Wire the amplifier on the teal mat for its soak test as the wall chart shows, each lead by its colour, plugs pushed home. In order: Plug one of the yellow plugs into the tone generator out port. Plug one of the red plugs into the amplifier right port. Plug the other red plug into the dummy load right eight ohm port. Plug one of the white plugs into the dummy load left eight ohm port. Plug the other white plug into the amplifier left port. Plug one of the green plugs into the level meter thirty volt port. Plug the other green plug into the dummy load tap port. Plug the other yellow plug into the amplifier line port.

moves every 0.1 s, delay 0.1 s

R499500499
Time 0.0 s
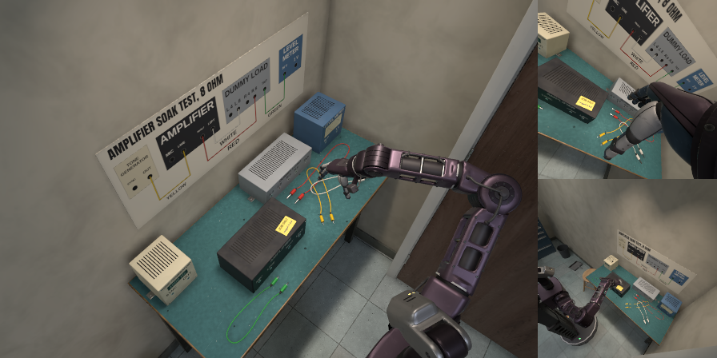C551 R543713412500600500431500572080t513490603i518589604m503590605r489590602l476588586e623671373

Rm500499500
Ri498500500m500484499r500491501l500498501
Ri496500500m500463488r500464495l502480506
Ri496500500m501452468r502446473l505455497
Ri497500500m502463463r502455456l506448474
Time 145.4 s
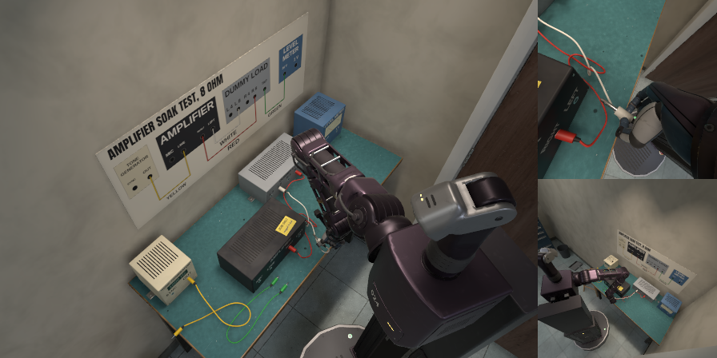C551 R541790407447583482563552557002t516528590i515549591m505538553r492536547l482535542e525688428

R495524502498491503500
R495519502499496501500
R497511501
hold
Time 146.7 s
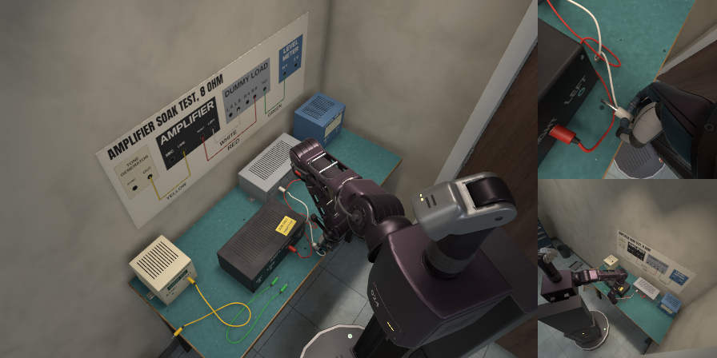C551 R538800409447581473553556563003t516528590i515549591m505538553r492536547l482535542e525695425

R487499508502496502500
R490500505501497501500
R492500504
R493499504
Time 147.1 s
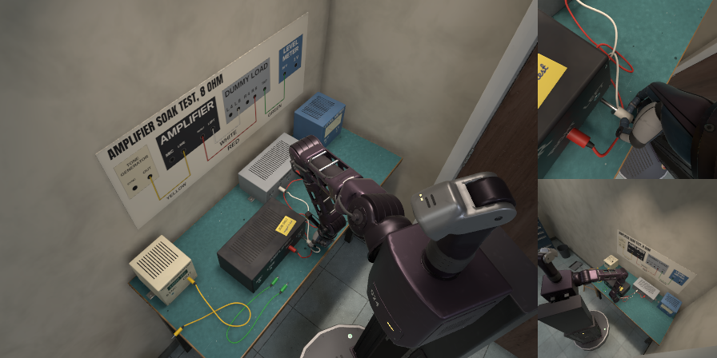C551 R533800412447580472549556567002t516528590i515549591m505538553r492536547l482535542e524693426

R494499504
R494499504
hold
hold
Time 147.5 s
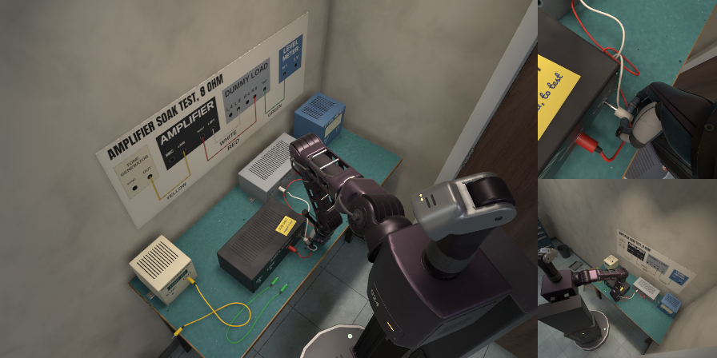C551 R530799414447580472549556567002t516528590i515549591m505538553r492536547l482535542e524691426

hold
R497500501
R494500503
R492500505
R492499505
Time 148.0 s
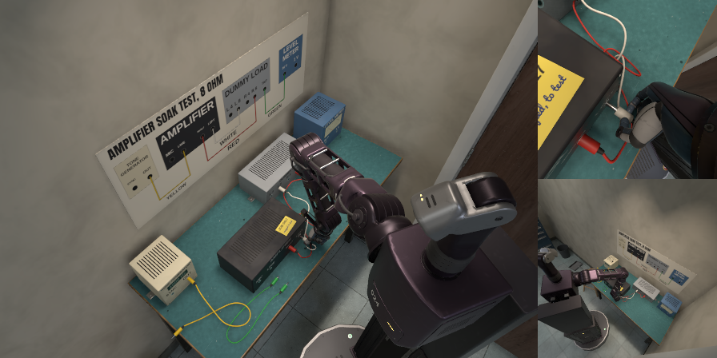C551 R530799415447580472549556567002t515528590i515549591m505538553r492536547l482535542e524691426

R493499504
hold
hold
hold
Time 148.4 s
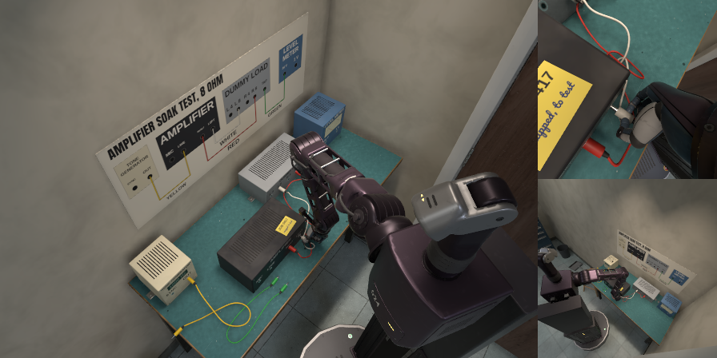C551 R528799416447580472549556567002t515528590i515549591m505538553r492536547l482535542e524690426

R494500502t502518490i505481486
R491499504t502519489
R489499506
R487499508i505481485
R485499509501499501500i505480485
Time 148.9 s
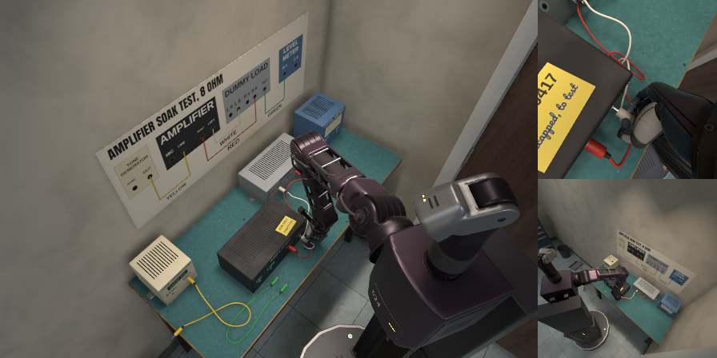C551 R528799417448580471550556566002t513528590i515549592m505538553r492536547l482535542e524689427

R485499509t505519488i505481486
R488499506
hold
hold
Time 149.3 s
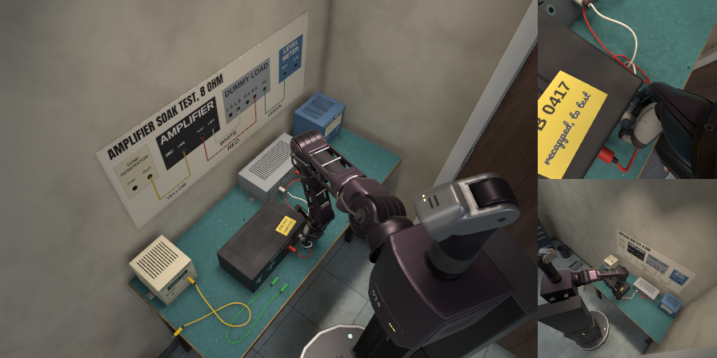C551 R525799418448580471549556567002t512529590i515550592m505538553r492536547l482535542e524689427

R492499503t504514492i504484490
R494499502t501505498i501494498
R495500501t500499500i500501500
R496500500t500497500i500503500
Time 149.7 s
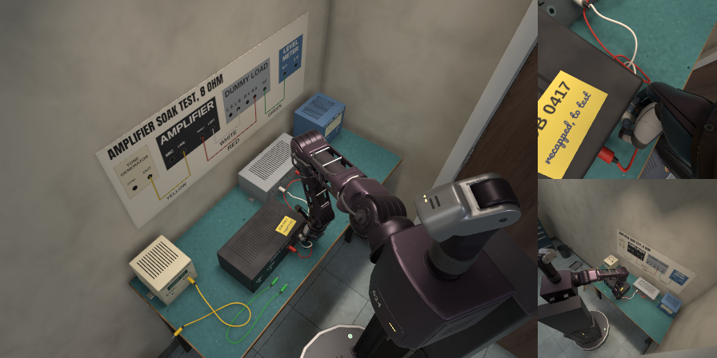C551 R525799418447580471549556567002t512529590i515550592m505538553r492536547l482535542e524689427

R498500498t500495500i499504499
R502499496t501493501i499505499m500499504r500500503l500499503
R504495496t502496501i499505500m500499506r500499503
R506490497i500503500m500499506r500498506l501498505
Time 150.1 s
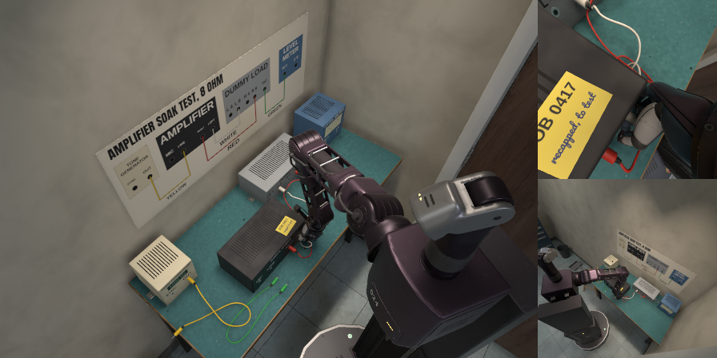C551 R524799418447580472548556567009t512524590i515555591m505537553r492536547l482535543e524689427

R509481497i500501500m500500505r500499504l500499502
R511472495500502500500i500499500m500500504r500500503
R510467490502505499500r500500503l500500501
R505466483503510498500r500500502
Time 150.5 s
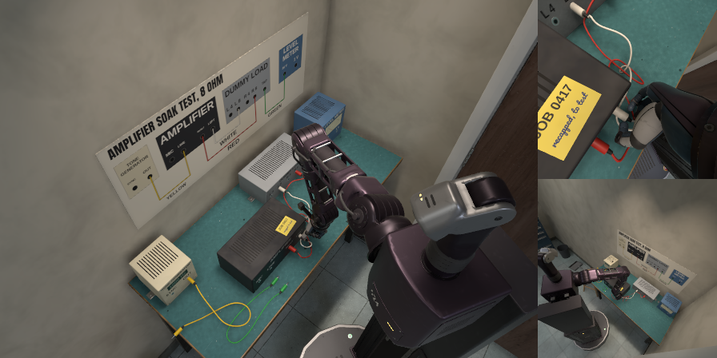C551 R528792417447580472549556567012t514522591i514557592m505536561r492534553l482533547e526683429

R496473476504516496500
R488481471505521495500r500500501l500500501
R483491468505524494500l500500501
R481497466505525493500l500500501
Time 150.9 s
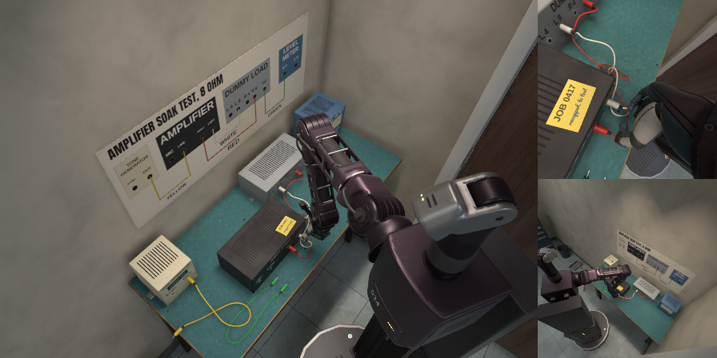C551 R527781408447584490567548556012t514522591i514557592m505536562r492534555l482533548e527678430

R481502467505525492500l501500502
R481505468504525492500
R481507468503526492500
R481507468503526491500
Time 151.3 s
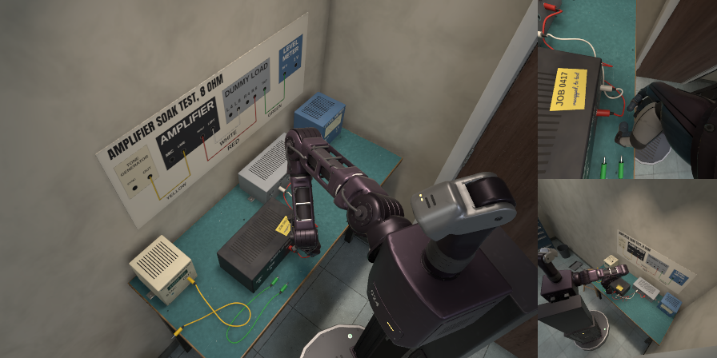C551 R520782397457589513587537531012t514522591i514557592m505536562r492534555l482533550e518688424

R481508468502526491500
R481509469501525491500
R481512470500525491500e479515478
R481515470499525491500
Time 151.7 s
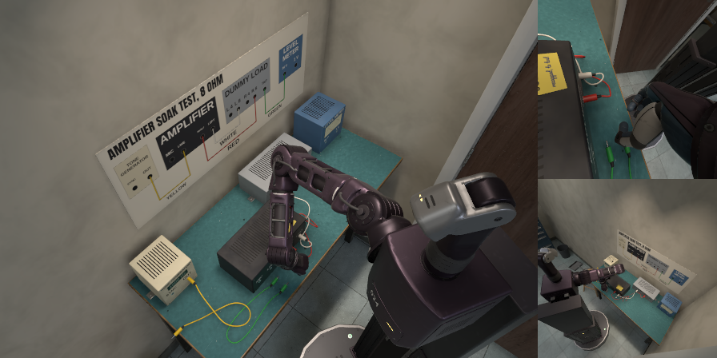C551 R513786385476593527597525499012t514522591i514557592m505536562r492534555l482533550e509695415

R482519471498524492500
R483521473498522493500
R488519480499517495500
R493514487499511497500
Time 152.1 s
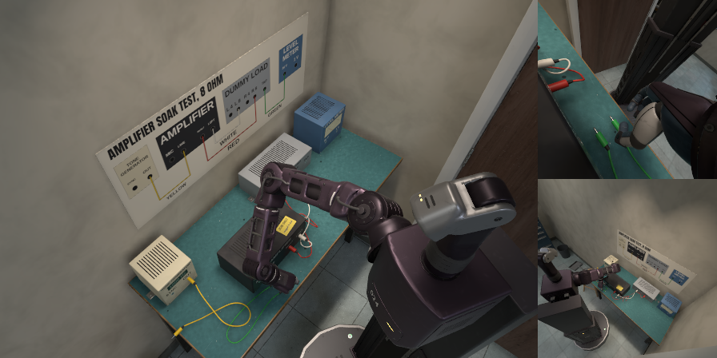C551 R506792375494595530594515470012t514522591i514557592m505536562r492534555l482533550e504701408

R497507493499506498500
R499502497
hold
hold
